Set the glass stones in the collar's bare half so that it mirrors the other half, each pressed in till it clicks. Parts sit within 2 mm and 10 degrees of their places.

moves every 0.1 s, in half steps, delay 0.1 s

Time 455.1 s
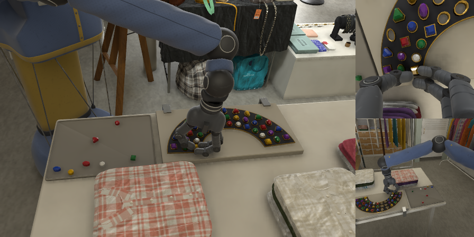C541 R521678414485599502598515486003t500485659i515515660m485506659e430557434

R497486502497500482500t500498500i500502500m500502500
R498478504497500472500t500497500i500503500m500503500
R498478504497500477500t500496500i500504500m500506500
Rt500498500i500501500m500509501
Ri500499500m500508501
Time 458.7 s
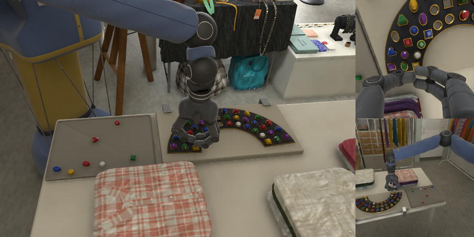C541 R520670414500600500599500486000t500491657i515508659m485507658e414550422

Rt500503499i500497499m500498499
Rt500503499m500497499
R497494502500498500500
R486488501500492500500t500498500i500502500m500502500
R470484497500482503500t500490502i500509501m500510501
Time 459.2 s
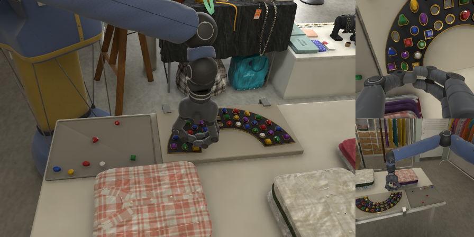C541 R519670414500600500599500488000t500492657i515506658m485506658e413550422

R451484495500472503500t500486502i500513502m500514502
R435490494501464504500i500512502
R419494489499462506500e449470479
R409498489499462506500m500503500e445470477
R405496487499460506500e439470476
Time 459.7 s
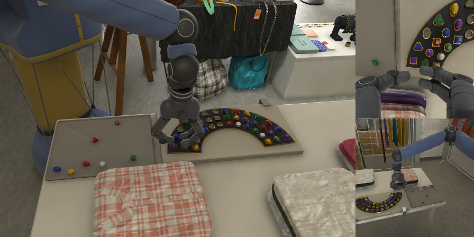C541 R501668411497600499598503519019t500479658i515520661m485520660e401541416

R405496487499460506500e433492465
R406496488499462506500e428504462
R406498488499462506500
R406498488499462506500
R406496488499462506500
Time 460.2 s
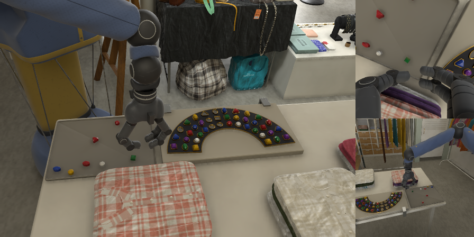C541 R476668407494600496585507552019t500478658i515520661m485520660e381537408

R404498490498462504500e425498474
R406498488496462505500e421510469
R404504490496460505500e422508474
R409512489496460505500e428500482
R418522492498462504500
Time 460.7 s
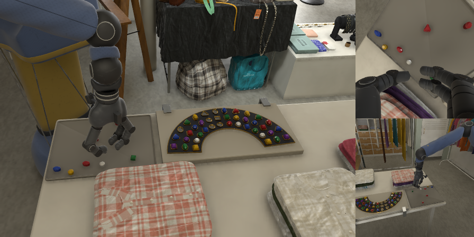C541 R451670403494599491561511578019t500478658i515520661m485520660e359536402

R430528493498462504500e442530476
R446534495495462504500e452546473
R465534497495464504500
R483526500497470502500
R492516503498478501500
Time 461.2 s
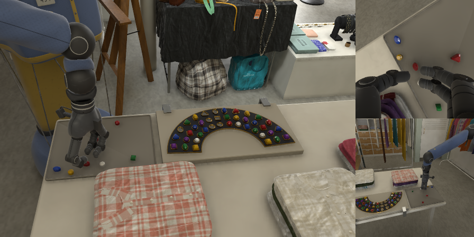C541 R439678401495599486533515593019t500478658i515520661m485520660e349542397

R498506504498488501500
hold
hold
hold
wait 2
R504498502
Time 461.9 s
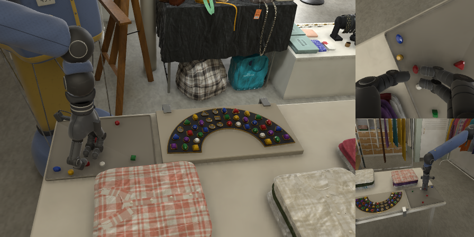C541 R439679402495599485527516595019t500478658i515520661m485520660e349543397

hold
hold
hold
R500508503500502500500
R500520503500504500500
R498522501
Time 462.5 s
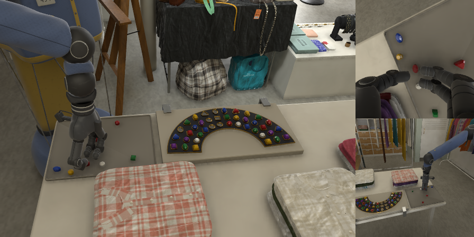C541 R439681402495599485528516595019t500478658i515520661m485520660e350544397

R498512501
R500504503
hold
hold
hold
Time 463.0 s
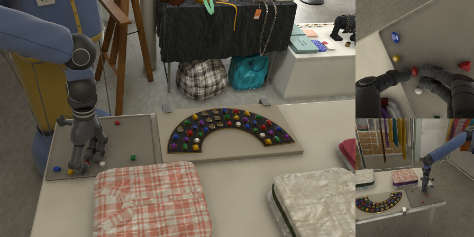C541 R439684401495599485529516594019t500478658i515520660m485520660e351546396

Rt500506500i500495500m500495500
hold
Rt500506500i500495500m500495500
Rt500504500i500494500m500495500
Rt500503500i500495500m500495500
Rt500498500i500499500m500495500
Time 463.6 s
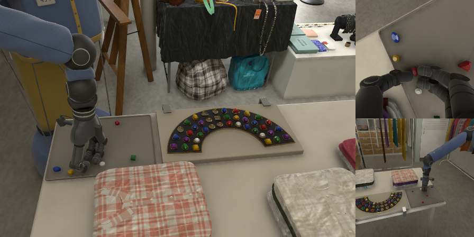C541 R439684401495599485529516594007t500485659i515514661m485513660e351546396

Ri500500499m500495500
Rm500495500
Rt500502499i500497499m500500499
Rt500504499i500496499m500500499
Rt500504500i500497500m500498500
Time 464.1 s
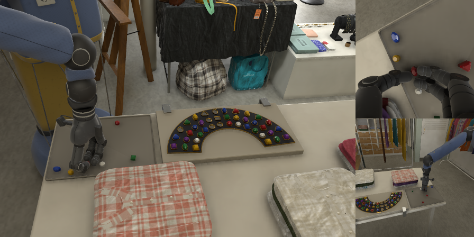C541 R439684401495599485529516594005t500484659i515513660m485509659e351546396

Rt500501499i500499499m500499500
Rt500503498i500497498m500498500
hold
R500494503t500504498i500496498m500498499
R500490503
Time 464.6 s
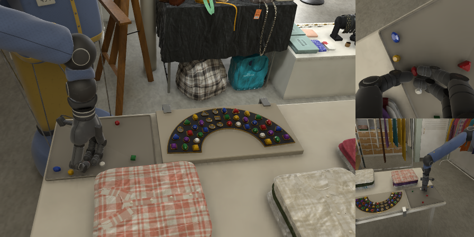C541 R439683401495599485529516594004t500484659i515514661m485507659e351546396

R502480503499494498500
R505470504500480500500e491482504
R514460509500470500500e493474508
R528454517500464500500e503472510
R541454524500462500500e517474512
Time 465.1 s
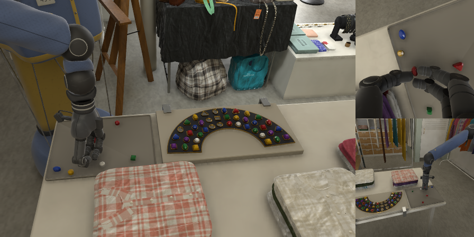C541 R442676403499599484511516598003t500485659i515514661m485506659e350540398

R553458530500462500500e531476514
R562466536500462500500e541482514
R565476536500462500500e546488515
R566482538500462500500e549492515
R567488539500462500500e551494514
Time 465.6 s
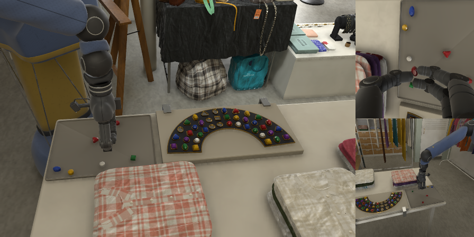C541 R458669411503599485477516596003t500485659i515514661m485506659e361534403

R567492539500462500500e551498514
R568496536502462499500e551500514
R569498538502460499500
R569496538499460498500
R569498538499462498500
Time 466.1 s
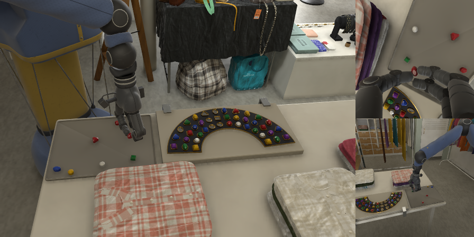C541 R476668421508599487445515582003t500485659i515514661m485506659e375533408

R567498539500462497500
R568498536502462499500e551502521
R569496538500462500500
R569496538499462498500
R567500539500462497500
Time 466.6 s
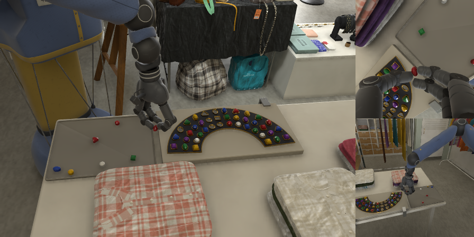C541 R494668431512599491420515558003t500485659i515514661m485506659e390533414

R562504536502462499500
R560508532500462500500e551508524
R552514529499462498500e544508522
R538518524500462497500
R522518513502466499500
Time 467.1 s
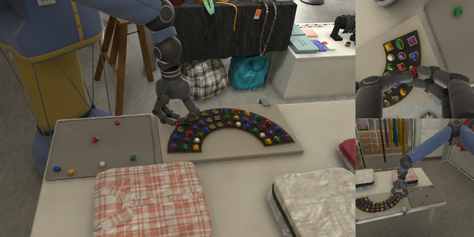C541 R508671439515599496405515527003t500485659i515514661m485506659e401534420

R509514506500474500500
R504510505499484498500
hold
R500498503500498500500
hold
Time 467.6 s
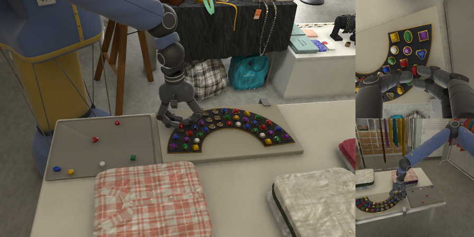C541 R510674439515599498402515514003t500485659i515514661m485506659e402536420

hold
R498506504500502500500
R496512505500504500500
R496514505
R500510503
R500508503
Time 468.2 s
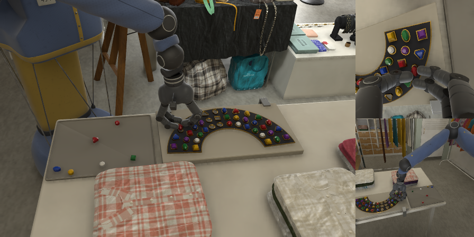C541 R509677440515599498402515515003t500485659i515514661m485506659e403538420

R500506503t500502499i500495497
hold
hold
hold
R501494502501500502500t500501499i500498499
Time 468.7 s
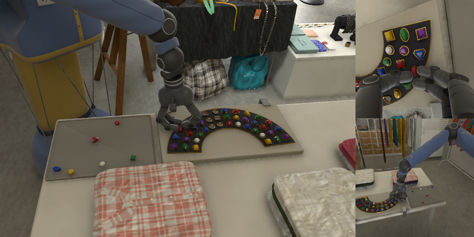C541 R509678440515599498402515515003t500484659i515514660m485506659e403538420

R501492502500500507500t500501500i500500501
R501484502502500519500t500498500i500502500m500502500e536508521
R502478503503500528500t500497500i500503500m500503500e551518527
R502482503503500520500t500496500i500504500m500504500e540518520
R502492503502500509500t500499500i500502500m500508501
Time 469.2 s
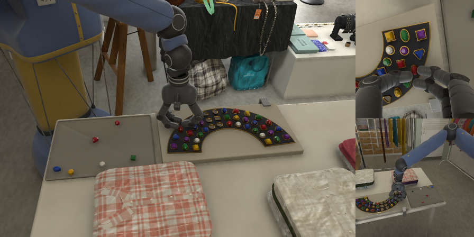C541 R509675440502600500401502516007t500482659i515515661m485508659e410540424

hold
R498496501i500499499m500506501
Rt500506500i500495500m500496501
R500498503t500507500i500494500m500496501
R500500503i500495500m500495500
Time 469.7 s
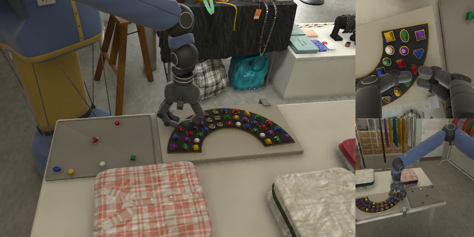C541 R509675440500600500401500516007t500484659i515515660m485513660e411540424

R500502503t500504500i500494500m500495500
R500504503t500504500i500495500
R500506503t500500499i500498499m500499499
R500510503t500504497i500496498m500496498
R500516503t500506496i500495497m500494497
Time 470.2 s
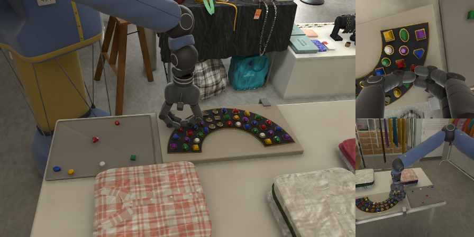C541 R509676440500600500401500516000t500491658i515508660m485508660e411541424

R500524503t500508496i500494497m500492496
R500530503i500496499m500494497
R498534504
R498534504t500504500
R497530502
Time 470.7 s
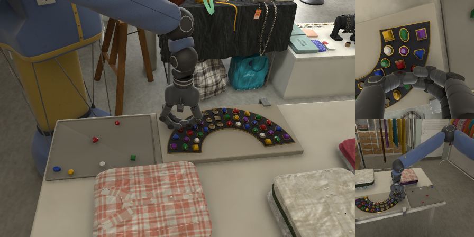C541 R509678440501600499401501516000t500494654i515505655m485504657e412542424

R497514502
R497494502
R497478502
R497466502
R494458502t500505497i500496498
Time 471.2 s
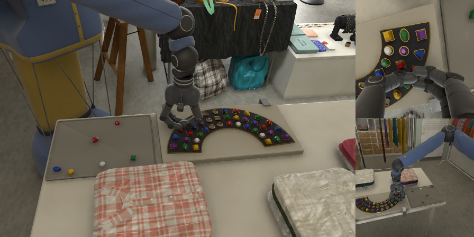C541 R509676439500600500401500516000t500494656i515505658m485505659e411540424

R493462500t500505498i500496499
R494478499
hold
Rt500503499i500497499m500497499
hold
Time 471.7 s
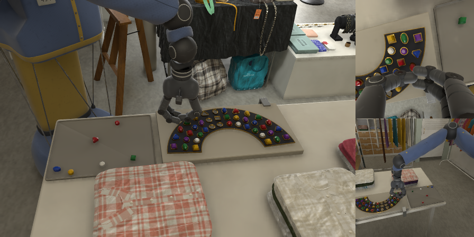C541 R508670439500600500401500516000t500494657i515505659m485505659e409537424

Rt500501500i500499500m500499499
Rt500498501i500501501m500501500
hold
R500498503
Rm500499499
Rt500501500
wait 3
R488492494500504500500t500499500
R474486482500506500500t500496500i500503500m500503500e479492489
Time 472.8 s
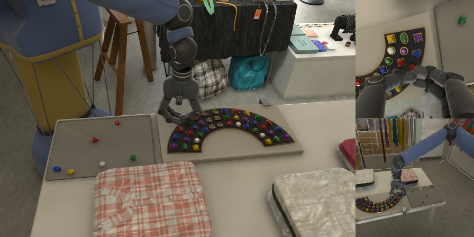C541 R507670438500600500401500517000t500493658i515506660m485506660e408537423

R459486469500508500500t500490501i500510500m500509500
R447490460500510500500t500487501i500514500m500513500
R433496448500512500500t500489501m500512501
R424498440500512500500m500507500
R420504438498512501500
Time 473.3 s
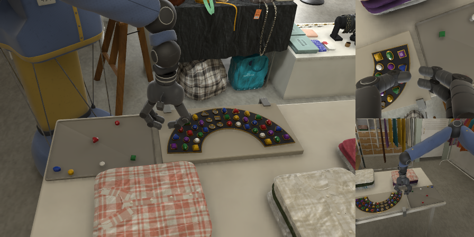C541 R493668426501600501403501526018t500479659i515519660m485519660e392535414

R421510439498512501500m500501500e427532450
R429520446498512501500e431544449
R437530453501512502500e444540459
R455534467500512500500e466530475
R471534479498512501500
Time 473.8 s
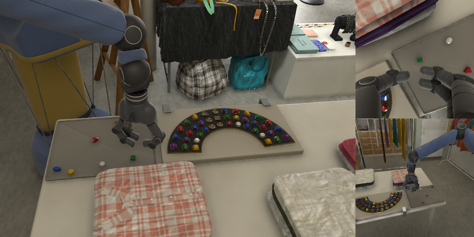C541 R475674412501600501407500536020t500478659i515520660m485520660e376542404

R484528489498510501500
R492518496500508500500
R497508500500504500500
hold
R501498504
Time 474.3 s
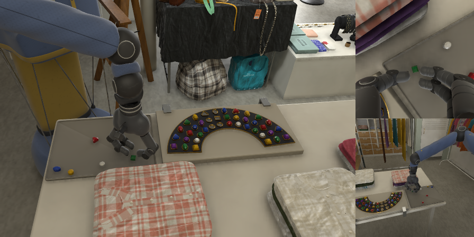C541 R473679410500600500409500541020t500478659i515520660m485520660e374546402

hold
hold
hold
R500508503500498500500
R498518504
R498518504
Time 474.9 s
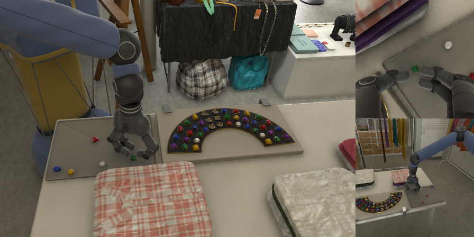C541 R473681411500600501409500541020t500478659i515520660m485520660e375547402

R500512503
hold
hold
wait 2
Rt500505500i500496500m500496500
Rt500506500i500495500m500495500
